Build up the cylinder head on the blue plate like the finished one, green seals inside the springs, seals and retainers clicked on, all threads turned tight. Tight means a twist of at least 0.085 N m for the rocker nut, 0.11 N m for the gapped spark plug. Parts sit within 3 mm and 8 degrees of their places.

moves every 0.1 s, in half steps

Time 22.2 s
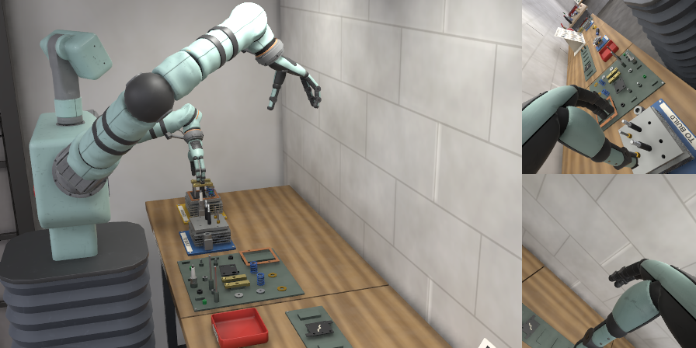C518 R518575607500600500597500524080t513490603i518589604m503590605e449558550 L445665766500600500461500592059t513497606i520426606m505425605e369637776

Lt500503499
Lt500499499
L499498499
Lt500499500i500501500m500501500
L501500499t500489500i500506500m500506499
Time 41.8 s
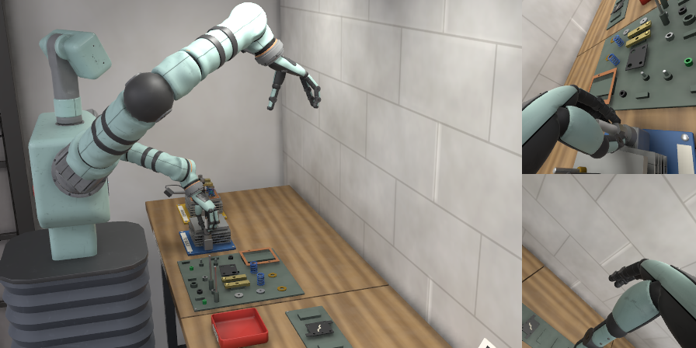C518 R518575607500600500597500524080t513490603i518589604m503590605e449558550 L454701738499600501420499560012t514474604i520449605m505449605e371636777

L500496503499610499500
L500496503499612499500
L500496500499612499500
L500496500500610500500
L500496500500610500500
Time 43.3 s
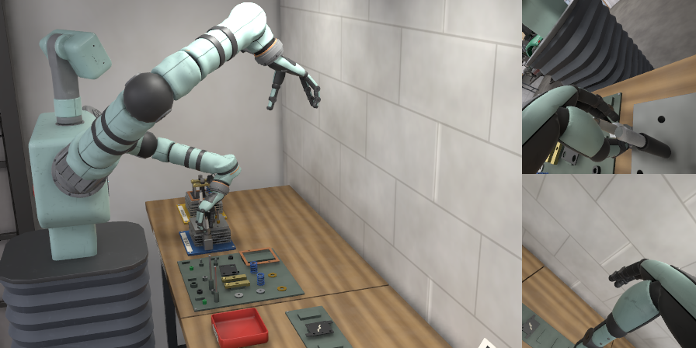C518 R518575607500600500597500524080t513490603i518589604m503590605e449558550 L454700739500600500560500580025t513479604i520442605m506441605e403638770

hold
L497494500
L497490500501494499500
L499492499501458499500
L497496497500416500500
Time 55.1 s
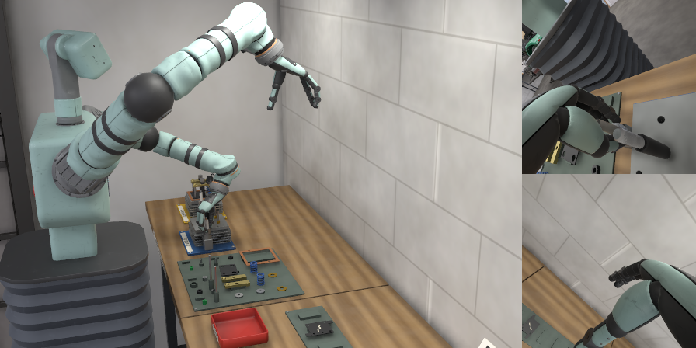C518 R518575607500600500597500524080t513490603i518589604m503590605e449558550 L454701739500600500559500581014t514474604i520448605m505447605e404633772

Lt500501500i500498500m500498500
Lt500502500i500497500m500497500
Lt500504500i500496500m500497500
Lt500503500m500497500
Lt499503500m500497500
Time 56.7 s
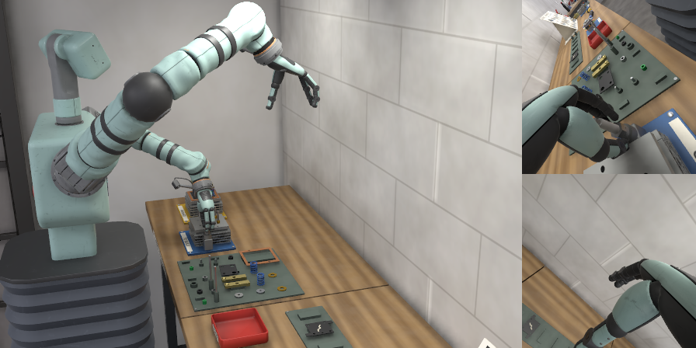C518 R518575607500600500597500524080t513490603i518589604m503590605e449558550 L454700739499600501447499585025t513480604i520442605m506442605e381627779

L499498496499412499500
L497496491497416500500e458522496
L497496494499410499500e443574480
L497496500501402499500
L499496501501394499500
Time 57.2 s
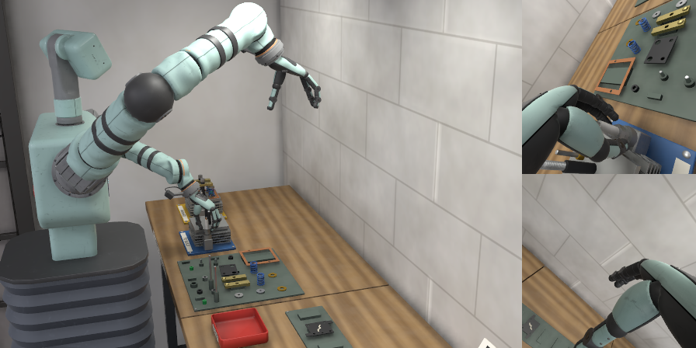C518 R518575607500600500597500524080t513490603i518589604m503590605e449558550 L454700738498600499401499515025t513480604i520442605m506442605e369636777

L500496503503390497500
L500498503503388497500
L500498500503390500500
L500498497501390501500e540630371
L497498497501404501500
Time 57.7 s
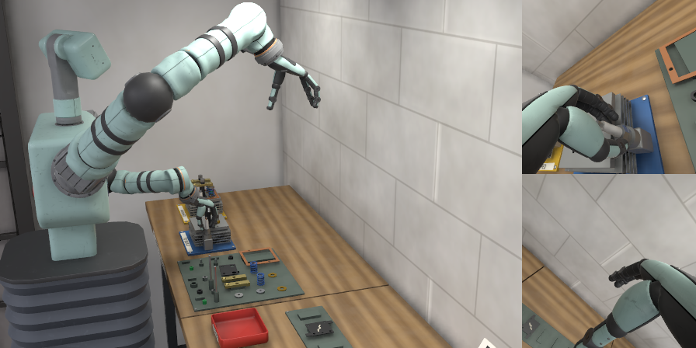C518 R518575607500600500597500524080t513490603i518589604m503590605e449558550 L454700739501600499438500422025t513480604i520442605m506442605e373668754

L494498497503446503500
L494498497503484503500
hold
hold
hold
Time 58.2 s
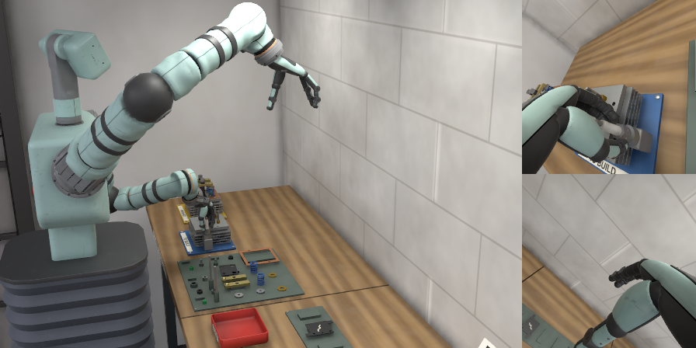C518 R518575607500600500597500524080t513490603i518589604m503590605e449558550 L454700739500600500458500409025t513480604i520442605m506442605e376676742

hold
L501498499
hold
hold
hold
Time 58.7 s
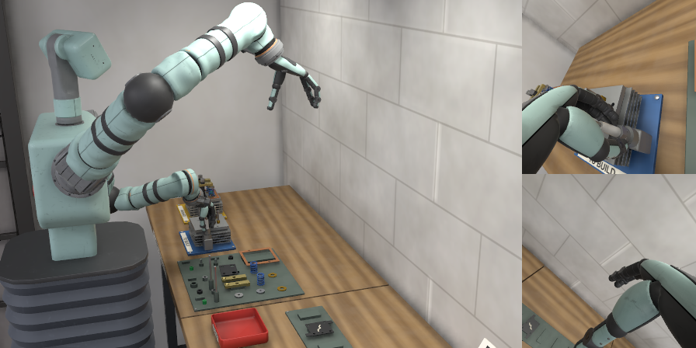C518 R518575607500600500597500524080t513490603i518589604m503590605e449558550 L454700739500600500458500409025t513480604i520442605m506442605e376676742

hold
L499502501
L499506501t500498500i500502500m500503500
Lt500495500i500504500m500505500
Li500504500m500505500
Lt500496500i500505500m500505500
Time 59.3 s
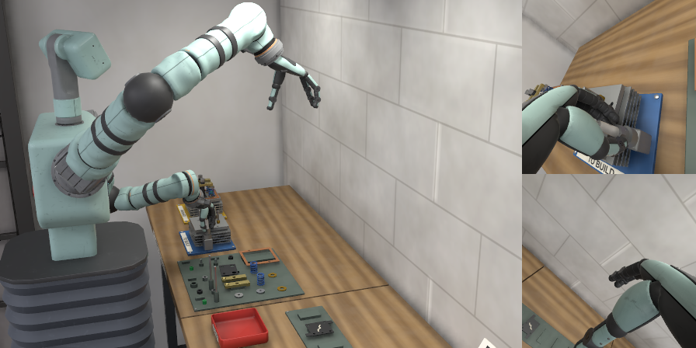C518 R518575607500600500597500524080t513490603i518589604m503590605e449558550 L454701739500600500458500409019t513477604i520445605m506446605e376675742

Lt500501500i500505500m500505500
Li500505500m500505500
Li500505500m500501500
Lt500498500i499501500m500502499
Lt500492499i499502499m499504498
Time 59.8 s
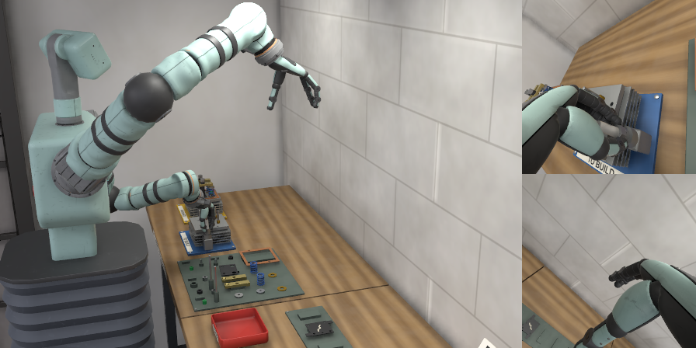C518 R518575607500600500597500524080t513490603i518589604m503590605e449558550 L454701739500600500458500409015t513477604i520450606m506449606e376675742

Lt501489497i499503498m499505497
L499498499500506500500t500491498i499504498m500505498
L499498499501544499500t500491498i499505499m500506498e482448580
L497498500501588499500i499505499
L497498503499608501500t501491498m500507498
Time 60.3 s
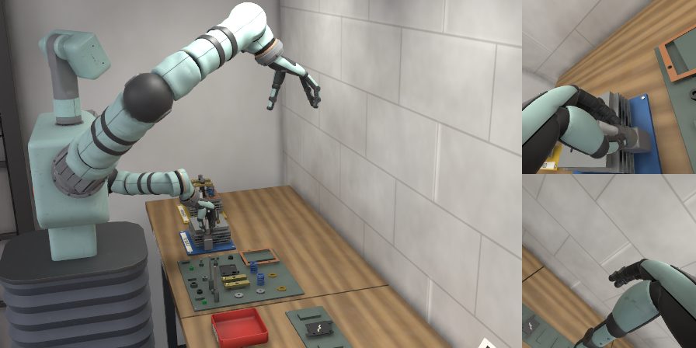C518 R518575607500600500597500524080t513490603i518589604m503590605e449558550 L455701738500600501423501436012t514475604i520451605m505450605e372664758

L497498503497610500500t500489497i499505498
L497498500497610500500t499487496i499506498m499507497
L496498498499610501500
L497498500499602499500
L497498500499594499500
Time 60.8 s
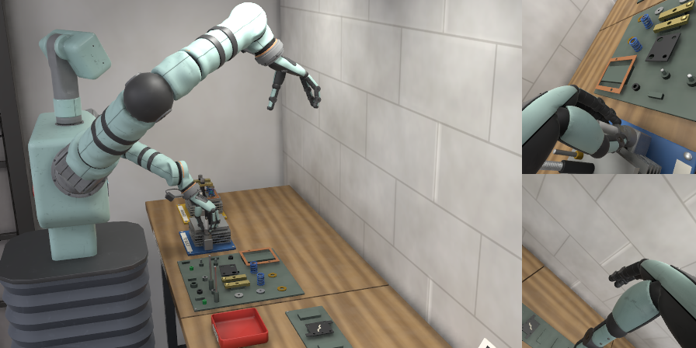C518 R518575607500600500597500524080t513490603i518589604m503590605e449558550 L454701738499600501405499531011t514474604i520451605m504450605e371633778

L497496503499588499500
L500496506499582499500
L500496506500580500500t497489497
L500496503500590500500
L500496503499604499500
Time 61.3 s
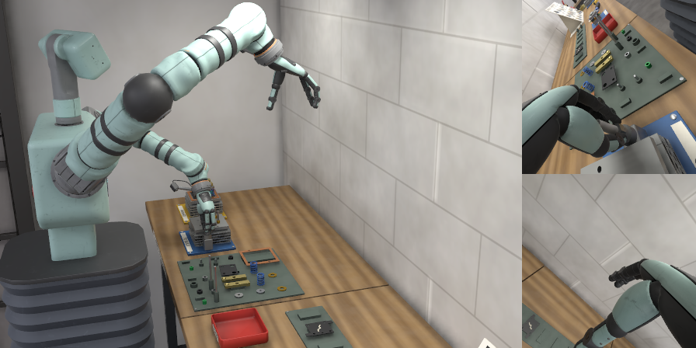C518 R518575606500600500597500524080t513490603i518589604m503590605e449558550 L454701738500600501458499591011t515473604i520450605m504450606e382626779

L501496501497610500500
L501498501500612500500
L500496500500612500500
L500496500500608500500t496492497i499507498
L503496500500574500500t499496499i500503499m500503499
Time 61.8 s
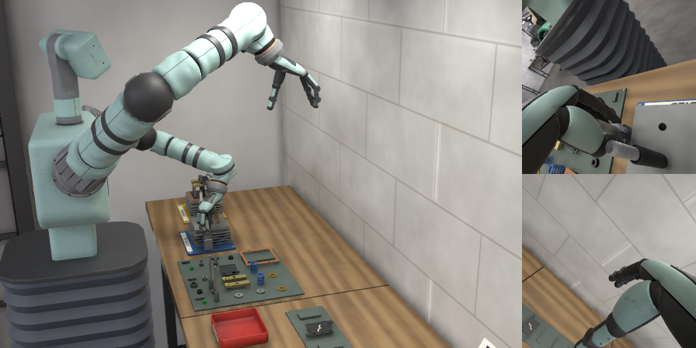C518 R518575607500600500597500524080t513490603i518589604m503590605e449558550 L454701739500600499554501584011t514473604i520450606m504449606e402632773

L501496499503530500500t501500500i500499500m500499500
L500496500t501501500i500499500
L500496500500502500500t500502500i499498500m500499500
Lt499503500i499498500m500498500
Lt499505500i499496499m500496499
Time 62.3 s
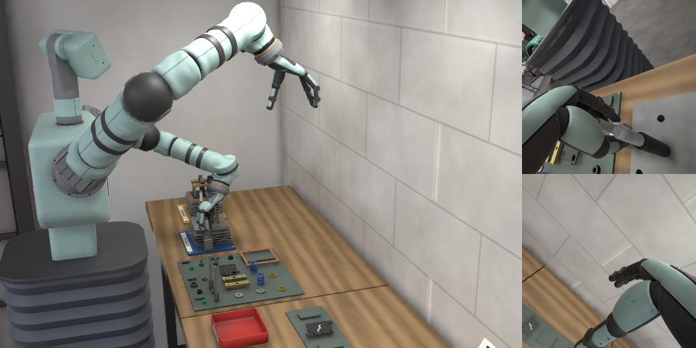C518 R518575607500600500597500524080t513490603i518589604m503590605e449558550 L454701739500600500560500580017t515476604i520446606m504446606e405633771

Li500493499m500493499
Lt499503500m501495499
Li500497500m501498500
Lt499501500
L497494500i500501500
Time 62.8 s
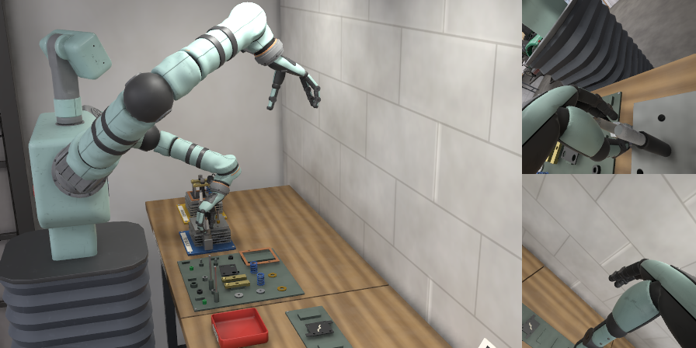C518 R518575607500600500597500524080t513490603i518589604m503590605e449558550 L454701739500600500560500580026t513480604i520440605m505441605e405633771

L497492500500498500500
L497492500500462500500
L499496499500418500500
L497496500500396500500
L496496501500390500500e421478527
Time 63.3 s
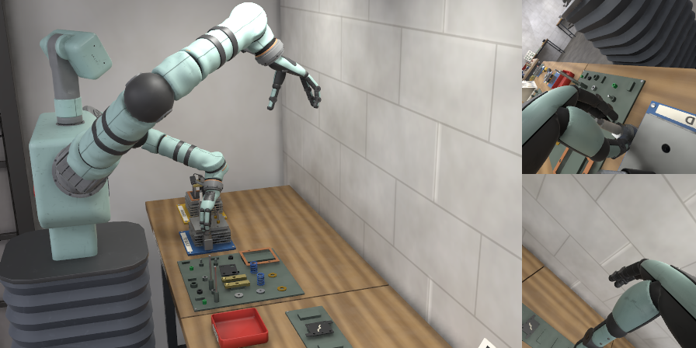C518 R518575607500600500597500524080t513490603i518589604m503590605e449558550 L454700739499600501503499600026t513480604i520441605m505441605e394631776

L497498500499388499500
L499498501500390497500
L500498500501400499500
L500496497499410499500
L497496494499418499500e466500502
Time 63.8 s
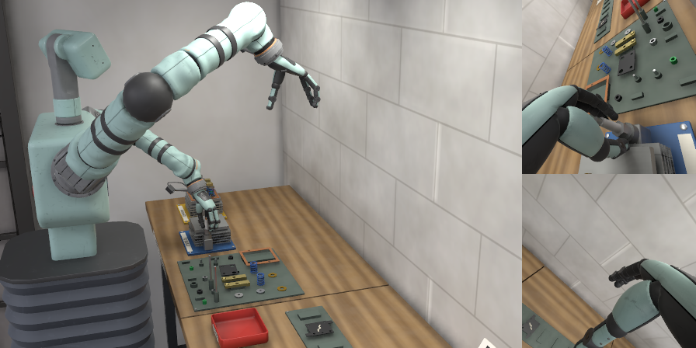C518 R518575607500600500597500524080t513490603i518589604m503590605e449558550 L454700739499600501420499561026t513480604i520441605m505441605e379622780

L497496491497418500500e448556489
L497498497499410499500e445586477
L497498503501400499500
L500496503503394497500
L501496501503390497500
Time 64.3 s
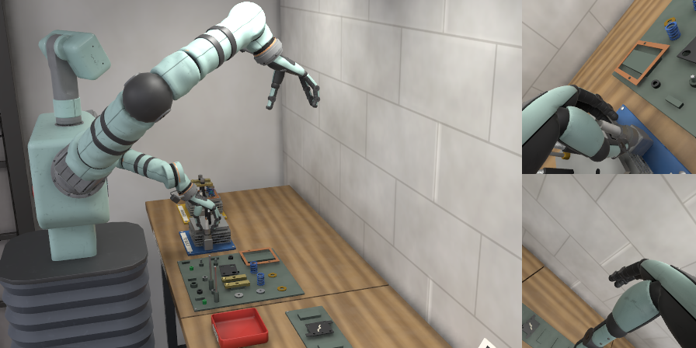C518 R518575607500600500597500524080t513490603i518589604m503590605e449558550 L454700739500600499403499474026t513480604i520441605m505441605e369643774

L500498500501388499500
L500498500501388501500
L499498499503390503500
L496498496503424503500
L496498496504468502500
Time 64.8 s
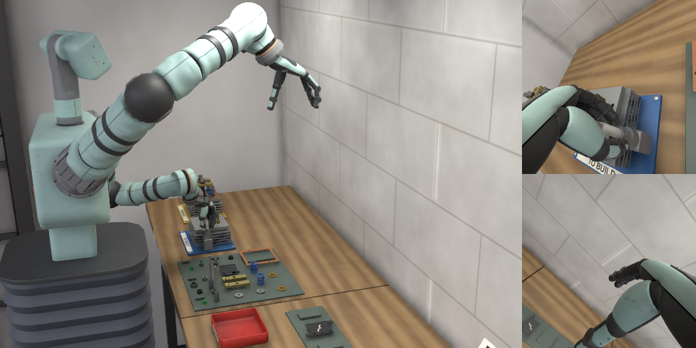C518 R518575607500600500597500524080t513490603i518589604m503590605e449558550 L454700739500600499457499409026t513480604i520441605m505441605e376673747

hold
hold
hold
L497498500
L499500499
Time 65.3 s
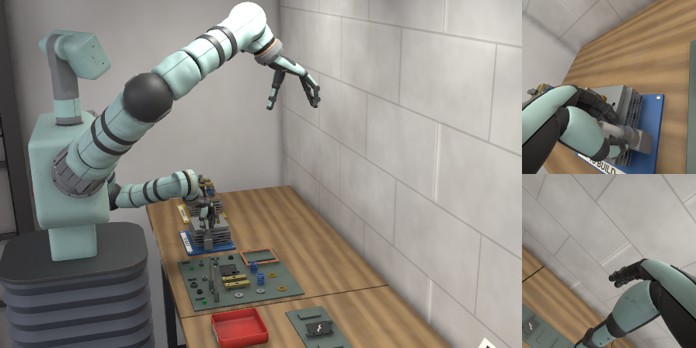C518 R518575607500600500597500524080t513490603i518589604m503590605e449558550 L454700739500600500458500409026t513480604i520441605m505441605e377674745

L499502499
L497504500
L497502500
hold
Lt500497500i500503500m500504500
Lt500495500i500504500m500505500
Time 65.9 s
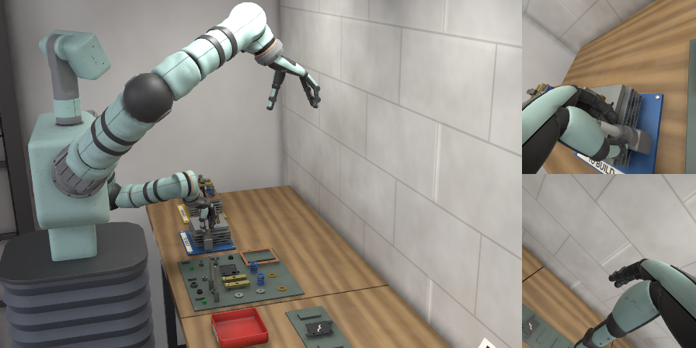C518 R518575607500600500597500524080t513490603i518589604m503590605e449558550 L454701739500600501458501409023t513479604i520442605m506443605e377674745

Li500504500m500505500
Lt499496500i500504500m500505500
Lt499501500i500504500m500505500
Li500504500m500505500
Li500504500m499500500
Li500504500m500499499
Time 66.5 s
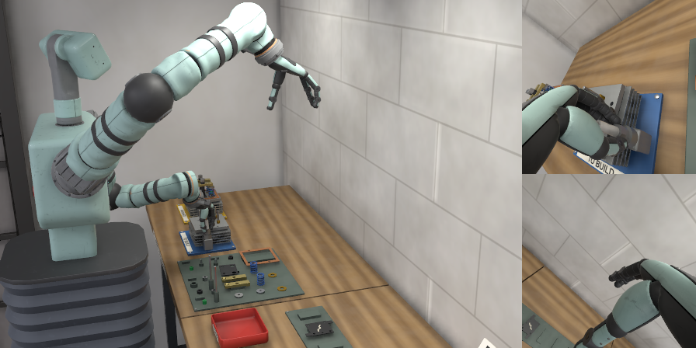C518 R518575607500600500597500524080t513490603i518589604m503590605e449558550 L454701739500600500458500409016t513477605i520449605m505449606e377674745

Lt500498500i500501500m500502499
Lt501493499i499502499m500505499
Lt501492498m500505499
hold
L497498500499514499500t500492498i500504499m500505498
L500498500499556499500m499506498
L499498501500592500500
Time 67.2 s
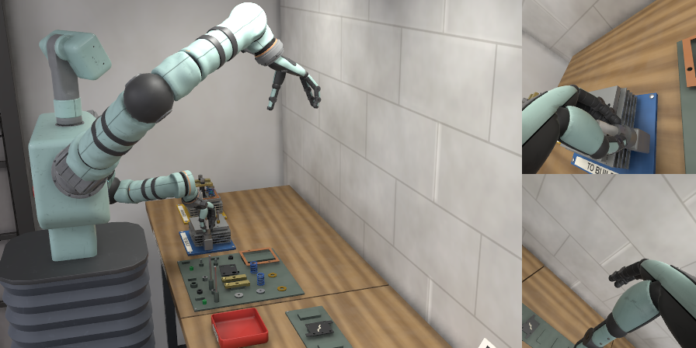C518 R518575607500600500597500524080t513490603i518589604m503590605e449558550 L455701739500600500442501419012t513475604i520450605m505450605e375668754

L497498500499606501500t500491498i499503499
L499496501499612501500t499489497m500506497
L497496500497612500500t499488496i499504498m500507497
L497498500499608499500i499505498
L497496500499598499500t498489497
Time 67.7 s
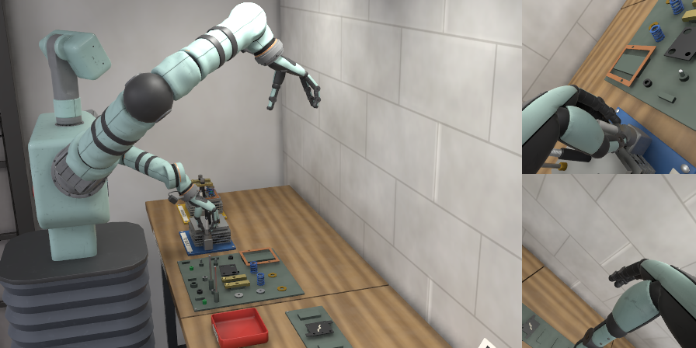C518 R518575607500600500597500524080t513490603i518589604m503590605e449558550 L454701738499600501400499508011t514474604i520450605m505450605e370636777

L497496500497588500500e549404528
L499496501497582500500
L500496506500578500500
L500496503501578499500
L500496503499590499500t497490497m500508496
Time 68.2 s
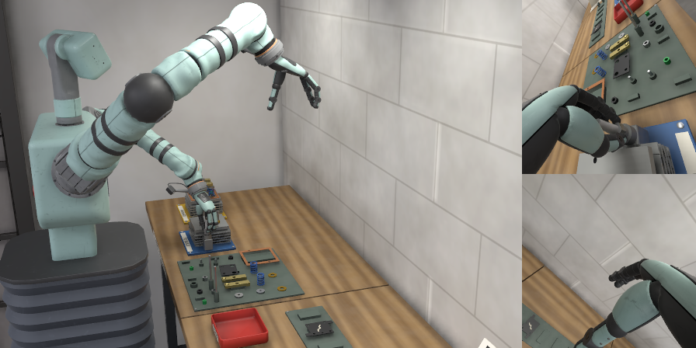C518 R518575607500600500597500524080t513490603i518589604m503590605e449558550 L454701739500600501435499576011t515473604i520449605m505450605e382622780

L500496503497604500500
L500496500497610500500
L500496500500612500500t496491497m500509496
L500496500500612500500
L500496500500608500500t497492498i499505499m500508497
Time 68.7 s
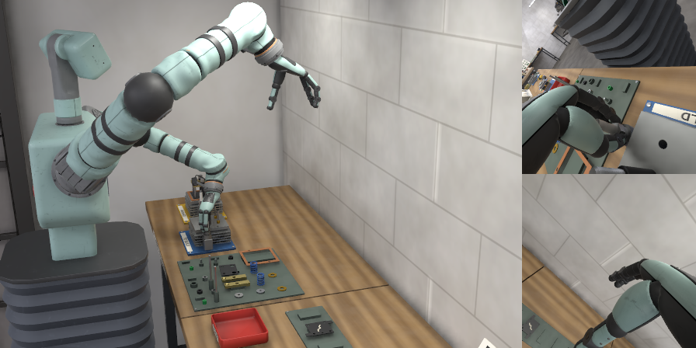C518 R518575607500600500597500524080t513490603i518589604m503590605e449558550 L454701739500600500530500595012t513473604i520449605m505449605e398630775

L500496500500574500500t499497499i500502500m500504499
Lt501500500i500499500m499500500
L500496500503506500500t501501500i500499500m500499500
Lt500502500i500498500m500498500
Lt500502500i500498500m500498500
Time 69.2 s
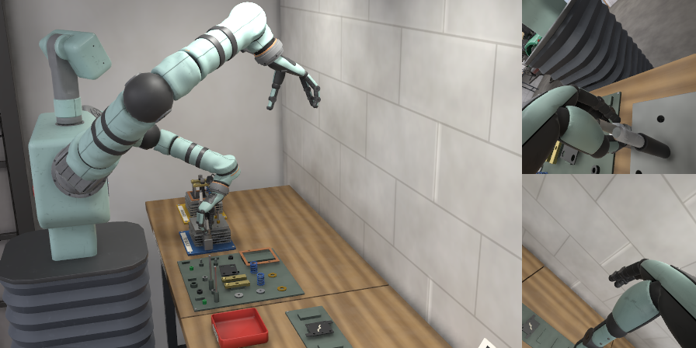C518 R518575607500600500597500524080t513490603i518589604m503590605e449558550 L454701739500600500559500580015t514475604i520447605m505447606e405631772

Lt500504500i500495499m500495499
Lt499504500i499494500m500494499
Li500496500m500496499
hold
hold
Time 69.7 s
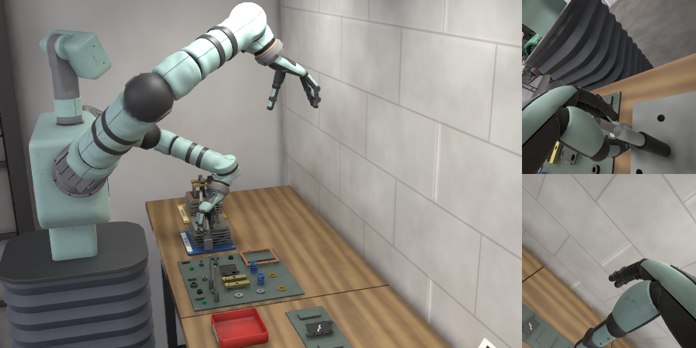C518 R518575607500600500597500524080t513490603i518589604m503590605e449558550 L454701739500600500559500580025t513479604i520442605m505441605e405631772

L497494500
L497490500500498500500
L499492499500464500500
L499496499500418500500
L497498500499396499500
